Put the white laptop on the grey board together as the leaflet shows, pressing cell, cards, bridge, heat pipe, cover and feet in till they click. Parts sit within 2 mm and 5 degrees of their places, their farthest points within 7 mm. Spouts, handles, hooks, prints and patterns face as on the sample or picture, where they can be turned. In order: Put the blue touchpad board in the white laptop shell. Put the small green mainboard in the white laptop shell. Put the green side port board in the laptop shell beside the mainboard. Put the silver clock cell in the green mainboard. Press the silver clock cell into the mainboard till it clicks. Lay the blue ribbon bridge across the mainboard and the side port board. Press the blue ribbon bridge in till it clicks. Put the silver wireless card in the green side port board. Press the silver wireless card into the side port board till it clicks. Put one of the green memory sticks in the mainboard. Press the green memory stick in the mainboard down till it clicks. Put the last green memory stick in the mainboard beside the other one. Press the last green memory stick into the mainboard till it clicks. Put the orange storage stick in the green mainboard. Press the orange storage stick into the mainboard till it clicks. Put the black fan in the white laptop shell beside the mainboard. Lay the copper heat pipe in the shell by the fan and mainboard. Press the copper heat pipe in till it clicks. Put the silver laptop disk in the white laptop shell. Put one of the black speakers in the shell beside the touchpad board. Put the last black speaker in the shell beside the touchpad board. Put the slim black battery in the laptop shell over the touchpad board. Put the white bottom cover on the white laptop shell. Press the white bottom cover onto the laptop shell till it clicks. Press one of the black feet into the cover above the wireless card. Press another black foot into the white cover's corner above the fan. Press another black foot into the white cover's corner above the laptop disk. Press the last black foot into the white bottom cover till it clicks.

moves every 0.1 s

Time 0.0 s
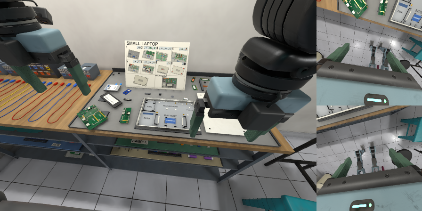C544 R534554284499600499600501492110e610512275 L440540308500600500600500493110e377508271 E505545

hold
B504500500
B516499499
B531499498
B545498497
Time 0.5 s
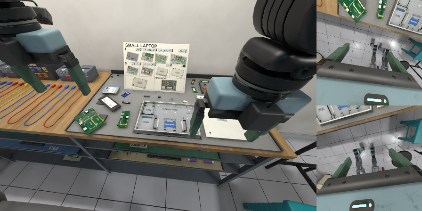C544 R534554284499600500600501492110e610512277 L440540308500600500600500493110e377508272 E505545

B554497496
B557497496
B555498496
B549498497
B539498498
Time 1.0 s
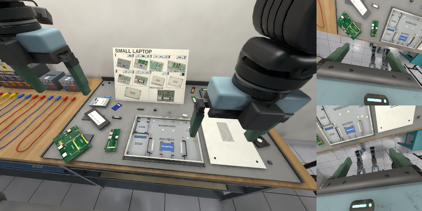C545 R534554284499600499600501492110e609512272 L440541308500600499600500493110e377508268 E505545

B526499498
hold
hold
hold
hold
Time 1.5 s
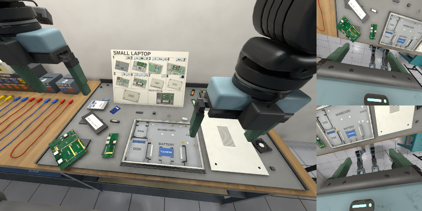C544 R534554284499600500600501492110e610512276 L440540308500600500600500493110e377508272 E505545

hold
hold
hold
hold
hold
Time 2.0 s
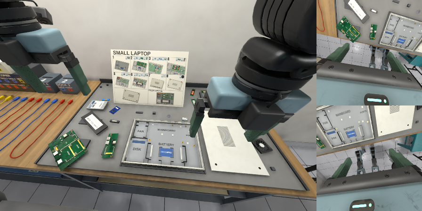C544 R534554284499600499600501492110e610512275 L440540308500600500600500493110e377508271 E505545

hold
R500506503 L497503501
R501513507 L493508501
R505527514 L483519503
R511538520 L473530506
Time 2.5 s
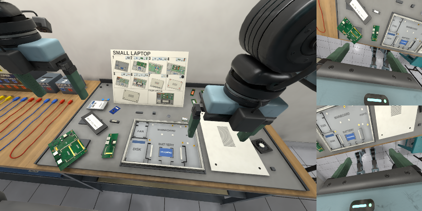C544 R535562288499600499600501492110e611516276 L435546309500600500600500493110e374511269 E505545

R524537520e520524492 L464540509
R539527516500501500500e531520479 L458546509500500500460
R553515510e538517467 L457547508
R562508506e540514458 L459546508
R565505504500501500500 L467536507501500501500
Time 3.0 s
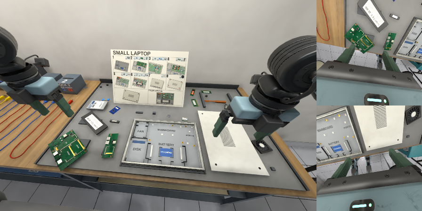C544 R557573295499600499600501491110e628527263 L415569314501600499600499493080e363527259 E505545

R566504505 L476526505
R566504505500501499500 L487514503
R565504505500501499460 L495505501
R563504505 L499501501
R558504505
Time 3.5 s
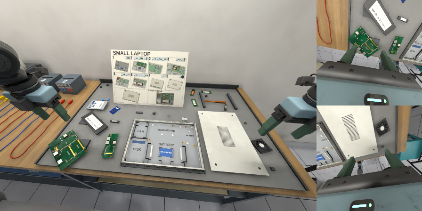C544 R596576298499600499599501490080e641535240 L408576315500600500600500493070e360531255 E505545

R544503504500501499500
R529501502
R514500502
R504500501
R500500501
hold
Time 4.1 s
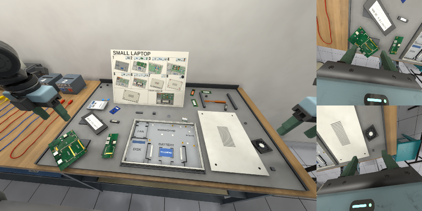C544 R607577299500600499599500489070e643537233 L408576315500600500600500493070e361531256 E505545

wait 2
E496505
E486516
E478524
E481521
hold
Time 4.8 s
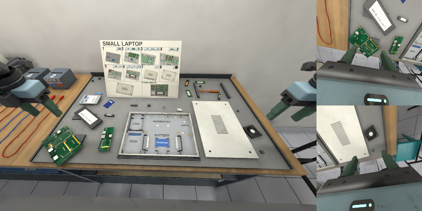C549 R602575308500600500600500496070e643536244 L402575310500600500600500500070e359530247 E501549

hold
hold
hold
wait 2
L501501502500501500460
L503503506500502500460
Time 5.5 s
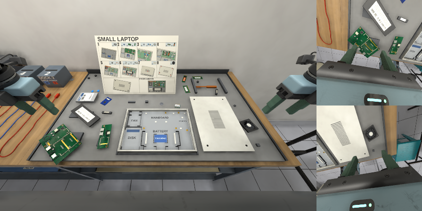C550 R601575309500600500600500497070e643535247 L402575309500600500600500500061e359529246 E500550

L509509517500505500460
L514515528499508500474
L519520538499511500500e519492538
L523523546500513500500
L525525550501514500500
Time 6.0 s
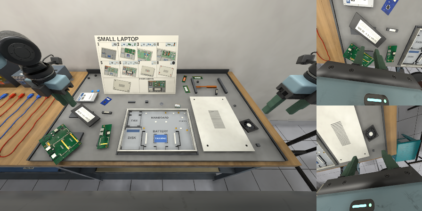C550 R601575309500600500600500497070e643535247 L411584328500600499598500482028e367527262 E500550

L526526550501515499500
L526526551500515499500e537506544
L525525550500514500500
L523524546501513500500
L520524539501511500500
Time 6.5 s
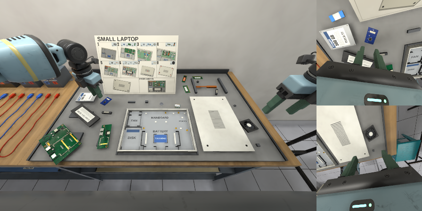C550 R601575309500600500600500497070e642535247 L424598354501600498590499457028e387531285 E500550

L514521527501508500500
L508518516501505500500
L502511508
L500506502
hold
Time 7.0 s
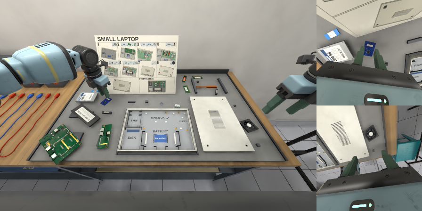C550 R601575309500600500600500497070e643535247 L427605360501600499588499452028e396537291 E500550

L500501500
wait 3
L501500500
L501500501
L502502502
L502505502
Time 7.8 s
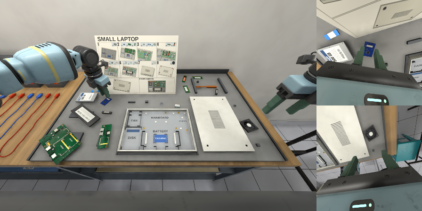C550 R601575309500600500600500497070e643535247 L427605361500600499588499452028e397537292 E500550

L501511501501500500500
L500515500e500504500
Re501497498 L500517500e502504501
L500514500
L500510500
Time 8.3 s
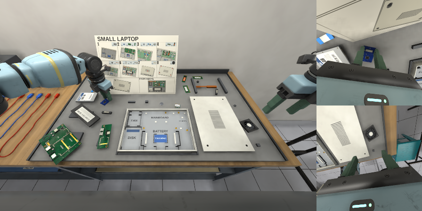C550 R601575309500600500600500497070e643534246 L428612361500600500588500452028e398540292 E500550

L500506500
hold
hold
L500506500499500500497
hold
hold
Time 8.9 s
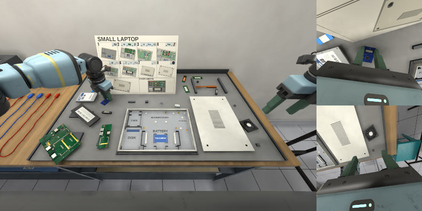C550 R601575309500600500600500497070e642534247 L428612361500600500588500452028e398540293 E500550

hold
hold
hold
L500500501500500500497
hold
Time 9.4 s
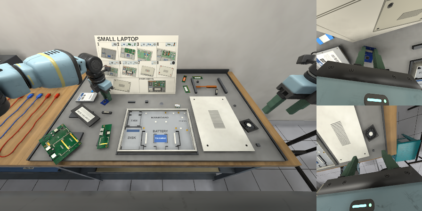C550 R601575309500600499600500497070e643534246 L428612361500600500588500452022e398540293 E500550

L500500501500500500497
hold
L500500500500500499497
L500500500500500499508
L500501500500500500500
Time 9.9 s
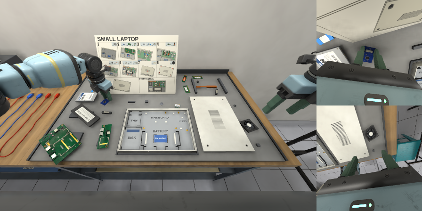C550 R601575309500600500600500497070e643534246 L428612361501600500588499452028e398540293 E500550

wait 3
L500502500
L500503500
L500505500
L500506500500500500497
hold
L500506500500500500497
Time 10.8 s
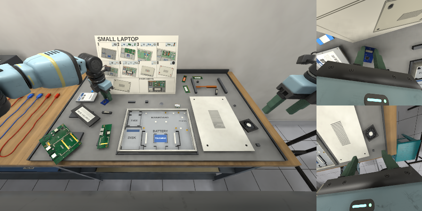C550 R601575309500600500600500497070e643534247 L428612362500600500588500452023e398540293 E500550

hold
L500506500500500500497
hold
L500506500499500500497
hold
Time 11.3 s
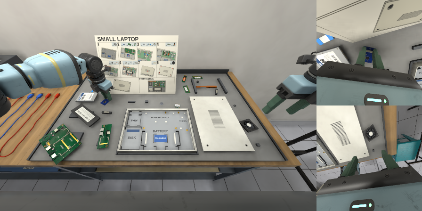C550 R601575309500600500600500497070e643534247 L428612362500600500588500452020e398540293 E500550

hold
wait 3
L499496500500500500500
L500485499
L502472499501501500500
L507469494500503500500
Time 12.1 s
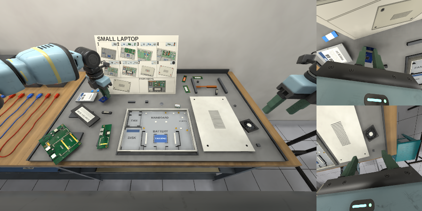C550 R601575309500600500600500497070e643534246 L428604361500600500587500451019e397537292 E500550

L519478486500507500500e496485497
L532492476500512500500e496490497
L543499467499516500500e499494499
L550500462499519499500e503494501
L553500460500521499500e508495504
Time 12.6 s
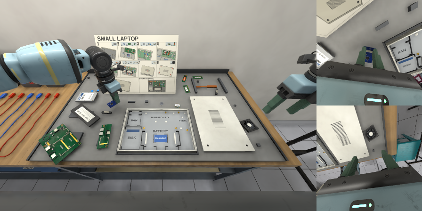C550 R601574309500600500600500497070e643535246 L449601345500600500571500429019e396532291 E500550

L554499459500521500500e514495507
L554500458499521500500e520497510
L555499459500521499500e522496510
L555499459500521499500e529497512
L553500459499521500500e532497512
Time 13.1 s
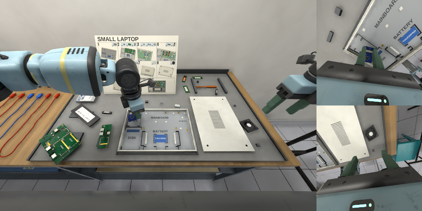C550 R601575309500600500600500497070e643534246 L479600323500600500537500407019e407530296 E500550

L553500459499520500500
L553500460499520500500
L547501464500518499500
L539504470500516499500e536503506
L526507480500510499500e526501503
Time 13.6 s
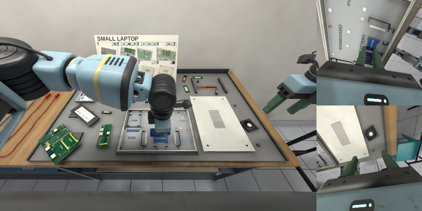C550 R601574309500600499600500497070e643534246 L503601305500600500507500400019e428530301 E500550

L514509490500505500500e514505502
L505507497e506505501
L501506498499501500500e501505501
Re501497500 Le500500500
hold
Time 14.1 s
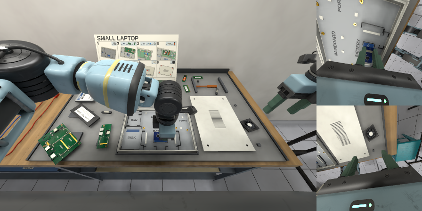C550 R601574309500600500600500497070e643535246 L507604303500600500501500400019e432532302 E500550

hold
hold
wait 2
L500500501
L500502501500499500500
L499506501
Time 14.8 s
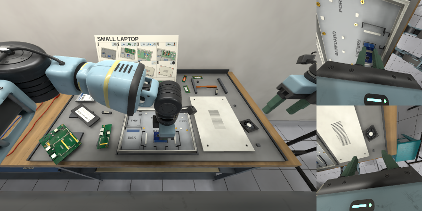C550 R601575309500600500600500497070e643534246 L507605303500600499502499400019e432532302 E500550

L499509501
L500512501
L500513500
L500511499
L500507500
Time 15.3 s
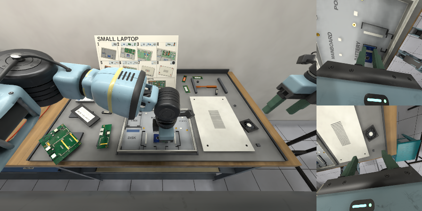C550 R601575309500600500600500497070e643534246 L506610303500600499502499400019e432536302 E500550

L500504500
hold
hold
L500501500
L500500500500500500504
hold
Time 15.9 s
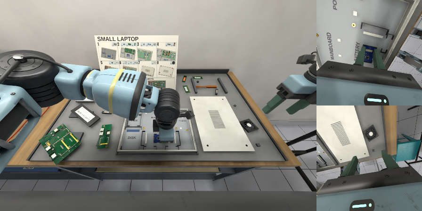C550 R601575309500600500600500497070e643534246 L506611303500600500503500400023e433536302 E500550

L500498500
L500486500
L498475501500499500500e495482498
Re500501500 L490475501500497500500
L479482500500495500540
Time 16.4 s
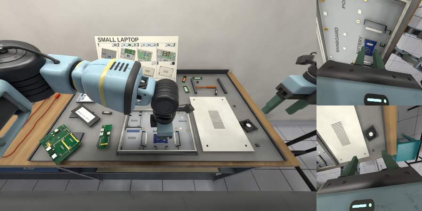C550 R601575309500600499600500497070e642534246 L503602303500600500505500400025e430530302 E500550

L462490499499490500540e462491493
Re500499500 L447493500500486500540e448490488
L437498498500484500534e440495482
L433499496499483500500e434498475
L432495497500482500500e436497468
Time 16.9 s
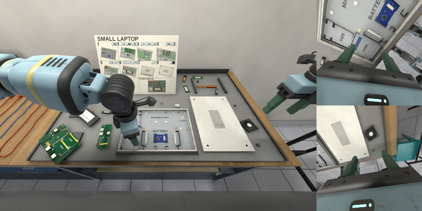C550 R601575309500600500600500497070e643534246 L473599302501600500533499405080e402527293 E500550

L432498495500482501500e439502462
L432497494500483501500e442501455
L433497493499483501500
L433497492499482501500
L433498491500482501500
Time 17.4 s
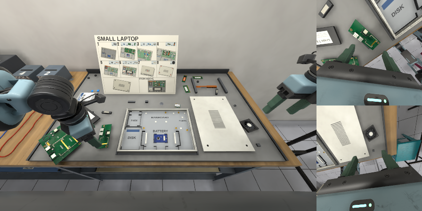C550 R601574309500600500600500497070e643534246 L436598298500600500562499422080e370529267 E500550

L433498490500483501500
L434498490500484501500
L441499490500485501500
L452502491500487501500
L469507495500492501500
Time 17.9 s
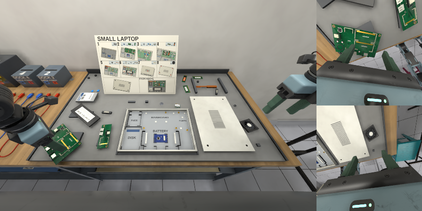C550 R601574309500600500600500497070e643534246 L405598292500600500581500441080e356538235 E500550

L484509498500496501500
L494507499
L498503500
L500501500500500500500
hold
hold
